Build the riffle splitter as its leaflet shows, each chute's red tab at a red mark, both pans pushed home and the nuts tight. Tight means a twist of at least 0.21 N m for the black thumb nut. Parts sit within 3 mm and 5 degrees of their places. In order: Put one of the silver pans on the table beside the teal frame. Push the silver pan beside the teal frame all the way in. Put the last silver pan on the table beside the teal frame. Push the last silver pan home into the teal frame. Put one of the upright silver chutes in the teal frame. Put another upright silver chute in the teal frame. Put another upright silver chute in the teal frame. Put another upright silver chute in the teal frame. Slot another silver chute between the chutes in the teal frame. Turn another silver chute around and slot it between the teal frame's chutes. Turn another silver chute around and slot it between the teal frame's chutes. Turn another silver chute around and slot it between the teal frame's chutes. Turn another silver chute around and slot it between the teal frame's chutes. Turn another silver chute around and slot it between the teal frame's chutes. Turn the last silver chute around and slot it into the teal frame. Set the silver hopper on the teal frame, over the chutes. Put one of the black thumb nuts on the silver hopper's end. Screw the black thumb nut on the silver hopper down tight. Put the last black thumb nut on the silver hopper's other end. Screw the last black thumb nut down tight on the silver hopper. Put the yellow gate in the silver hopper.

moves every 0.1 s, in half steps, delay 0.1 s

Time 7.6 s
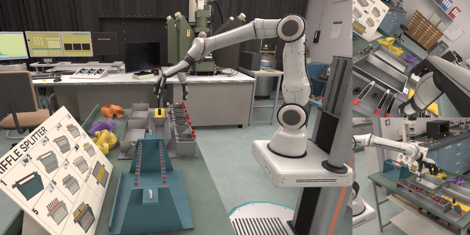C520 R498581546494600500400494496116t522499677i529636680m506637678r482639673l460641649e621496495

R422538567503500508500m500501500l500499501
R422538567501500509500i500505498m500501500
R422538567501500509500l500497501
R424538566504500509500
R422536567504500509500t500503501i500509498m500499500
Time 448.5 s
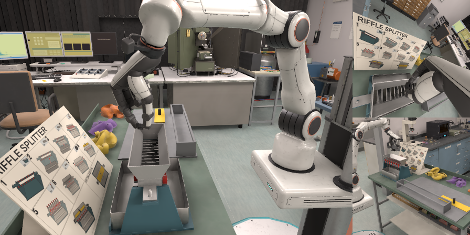C520 R480559397521598503417516553009t521545677i522588679m509563591r485560580l469559573e587498432

R513494451513466506500t501509498i501490498r500501499l501500499
R515494450512466504500t501510497i501489497
R516494451512468504500t501511497i502488496m500501499
R516496451515466505500t501513497i502486496
R518498450515466505500
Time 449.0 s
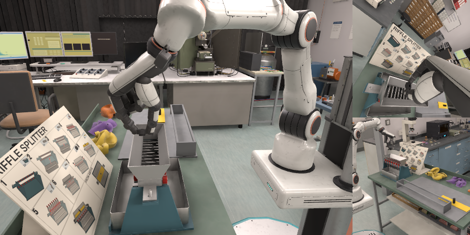C520 R482558383513597522403507524009t521545676i522587679m509564589r486561580l469559572e590498428

R520500449515468505500
R520502449514468507500
R520504449516466506500t501513496
R521504448516468506500
R521510451515470505500
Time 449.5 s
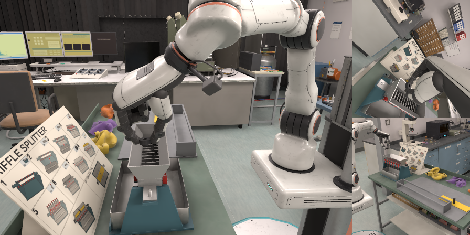C520 R486558370499592540400501493009t521545676i522587679m509564589r486561580l469559572e594498424

R519514459513472506500t501511497i502488496
R513526475508478505500t501512497i502487496
R508546487t501513497i502486496
R503562498
R503568501t501511497i502488497
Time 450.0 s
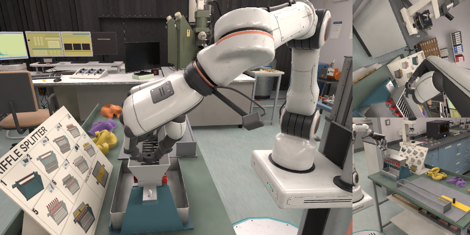C520 R489564360486587548404499472009t521545676i522587679m509564589r486561580l469559572e596498422

R501558502t501510497i502489497
R501546502500500500500t501509498i502490498
R502530503t501507498i501492498
Rt501506499i501493498m500499502r500500501l500500501
Ri501492497
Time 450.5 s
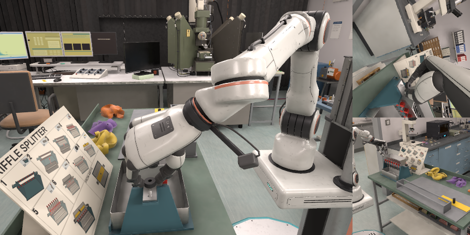C520 R489579360486587548404500472010t522545676i522587679m509564589r486561580l469559572e595499420

Rm500499502r500499502l501499502
Rt500507498i500493498m500500502
Ri500494499
hold
R500498504
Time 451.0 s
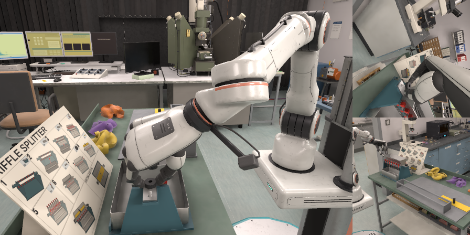C520 R489579360486587548404500472009t522545677i522588679m510563592r486560582l469558574e595499420

hold
hold
hold
R502500503
R504504502
R503506501
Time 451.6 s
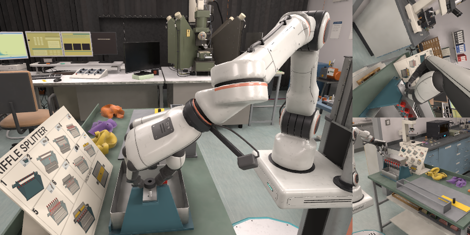C520 R489580360486587548404500472009t522545676i522588679m510563592r486560582l469558574e595499420

R501508502
R501508502
R501506502
R501504502
R502506503
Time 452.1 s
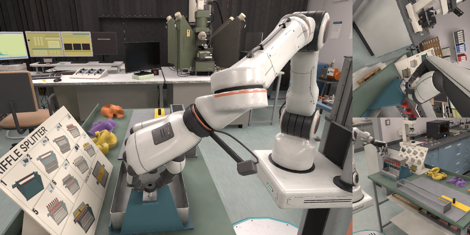C520 R489582360486587548404500472009t522545676i522588679m510563592r486560582l469558574e595499420

R502506503i501492498
R501506502
R501506502
R502506503
R502504503
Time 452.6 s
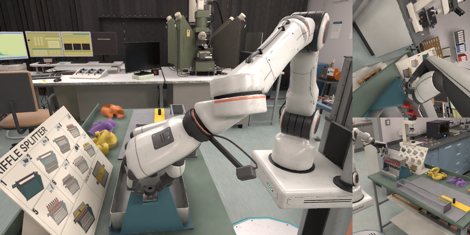C520 R489584360486587548404500472009t522545676i522588679m510563592r486560582l469558574e594499419

R501498502i502491498
Rt500507498i502490497
R502498503m500500499r500501499l500501499
hold
Ri501491498
hold
Rt500506499i501492498m500500499
R504498502t500503499i501496499
Rt500499500i500500499m500500501
Ri500501500m500500501
Rt500498500i500501500
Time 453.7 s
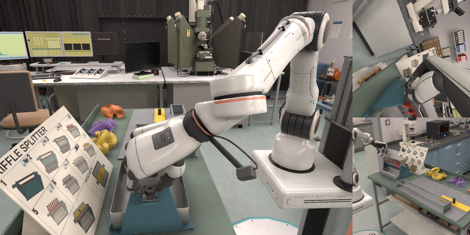C520 R489584360486587548404500472011t522544676i522589679m510563591r486561581l469559574e595499419

Rt500497500i500501500
R501498502t500496500i500503499
Rt500494500i499508499m500498505r500499502l500500503
Ri499506499m500497506r500495505l501497507
Ri500503500m499497506r500496506l501498505
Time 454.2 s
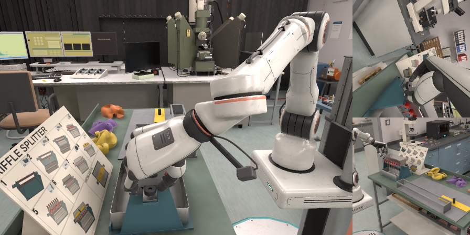C520 R489585360486587548404500472019t522538676i522596678m510562595r486560583l469559575e594499419

Ri500499500m499498505r500497505
R500498504492502498500m500500503r500500503l500500502
R500498507480504494500m500500503r500500503
R498498508473504491500m500501503r500500503l500500502
R498500508471504492500r500500503l501500502
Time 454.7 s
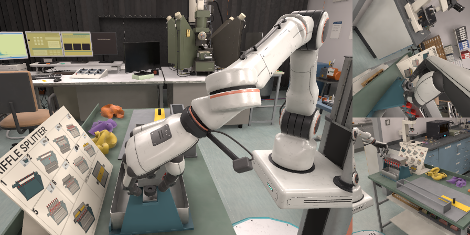C520 R489585361489591540403500474020t522537676i522597678m509559601r486556590l469557581e595498421

R515500497480504494500m500501502l501500502
R539500482m500501502r500501502
R530498488l500499501
R505498511m499501502l500499501
R490498528i500496499
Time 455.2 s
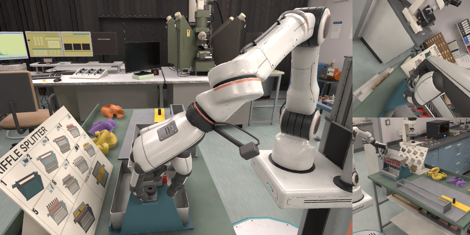C520 R494586358493595529403500476022t522537676i522599678m509561604r486557593l469556584e598496426

R490498535i500495499m500501501
R498498537i500493499l501500501
R504498536
R480498517500500500500i500492499
R446498497
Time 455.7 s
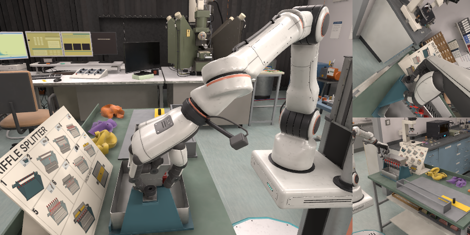C520 R492586366493595529403500476021t522537676i522597678m509561605r486557593l470556585e599495429

R451500484i500499500
R489500479i500502500
R514496477i500503500
R515496471
R506496470t503503500
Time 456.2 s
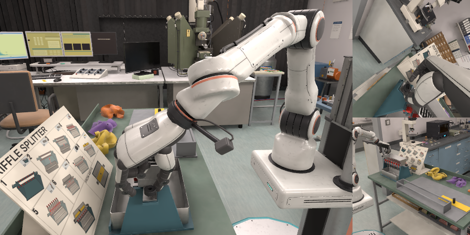C520 R486586361493595529403501475023t519534677i522595678m509562605r486557594l470556585e594498425

R500496471t504505500
R523498485t504507500
R557498506t503508499
R551496524t500503499
R516496528t499499500
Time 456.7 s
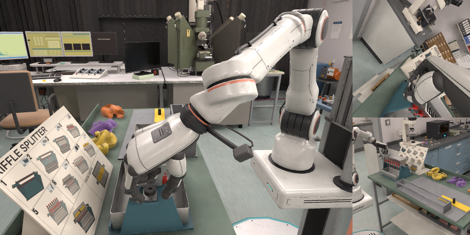C520 R493586357493595529403500475018t523539677i522596678m509562605r486557594l470556585e596497424

R491500530i499499500
R490500535t499498500i499496500
R498498537i499495500
R501498535i499493499
R480500517i500493499
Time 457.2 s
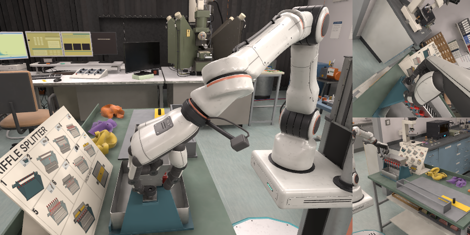C520 R492585364493595529403500475022t522537676i521600679m509562605r486557594l470556585e599495429

R446498497i500494499
R450498482i500499500
R488500477i500502500
R514496477
R515496471
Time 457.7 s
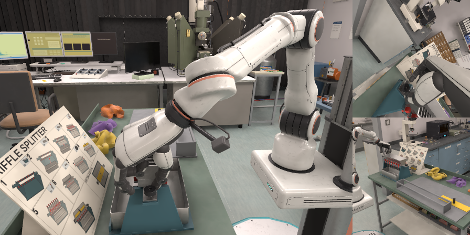C520 R485586362494595529403501476022t518535676i521595678m509562605r486557594l470556585e594498425

R506496470t504503500
R501496468
R523498485t505507499
R557498506t503508499
R550496522t501503500
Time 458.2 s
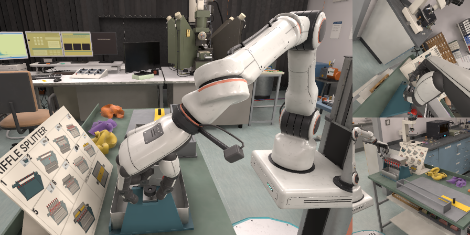C520 R489586356493595529403501476020t523537676i521596678m509562605r486557594l470556585e594499422

R515496526t499499500
R491500530t498498500
R490500535i499496499
R498500537i499495499
R504500536i500494499
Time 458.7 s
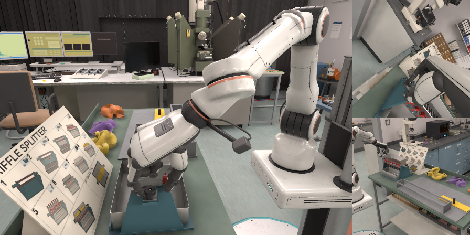C520 R492586363493595529403500475022t521537676i521600678m509562605r486557594l470556585e598495427

R480498517i500493499
R445496495
R450498482i500499500
R489500479i500502500
R513496475
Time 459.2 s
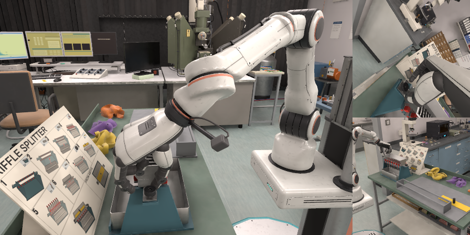C520 R484586363494595529403501476021t520536676i521594678m509562605r486557594l470556585e594497426

R515496471t503501500
R508498468t504503500
R501498468t505505500
R522498483
R557496506t503507499
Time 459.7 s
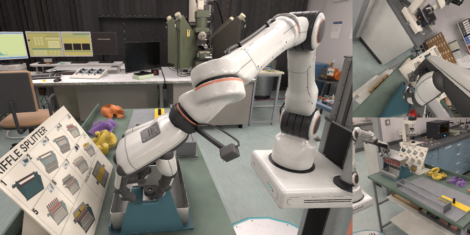C520 R486586356493595529403501475023t522534677i521596677m509562605r486557594l470556585e593499422

R556494516t501502500
R528496510t499499500
Ri500499500
hold
R500500504i500497500
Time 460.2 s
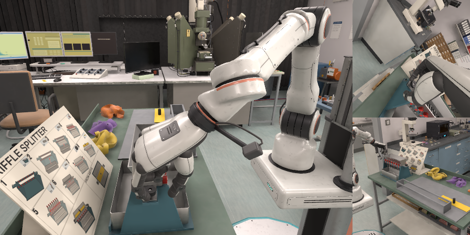C520 R495585357492595529403500475021t522537677i521598678m509562605r486557594l470556585e598496426

R495500510t499500500
R488500522
R486500530i499497500
R491500534
R498500537i499494499
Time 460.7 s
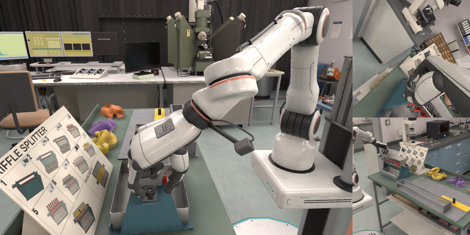C520 R492585361493595529403500475022t521537677i521600679m509562605r486557594l470556585e598496427

R504500536i500492499
R480500517
R446498497i501494499
R450498482i500500499
R490500478i500503500
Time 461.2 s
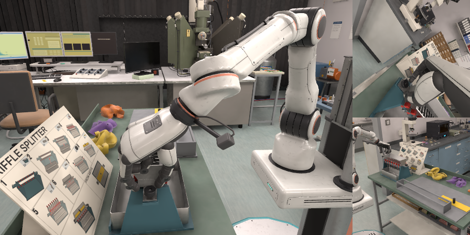C520 R485586365493595529403501476019t521537677i522592678m509562605r486557594l470556585e596496427

R513496475
R515496471t503501500
R508496468
R501496468t505505499
R522496483t505507499
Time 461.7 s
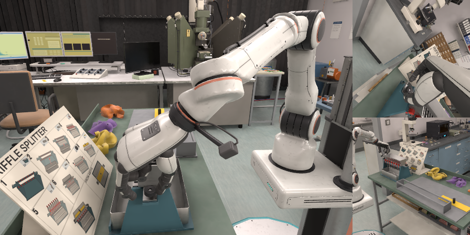C520 R486586357493595529403501476025t519532677i522595678m509562605r486557594l470556585e593498423

R557498506t504508499
R551496524t501502500
R515496526t499499500
R491500530t498498500
R488500536
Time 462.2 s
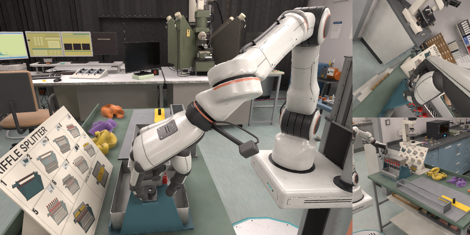C520 R493585359492595529403500475021t523538676i522600679m509562605r486557594l470556585e598496426

R498498537i499495499
R504498536i499494499
R480498517i500493499
R445498495
R450500482i500499500
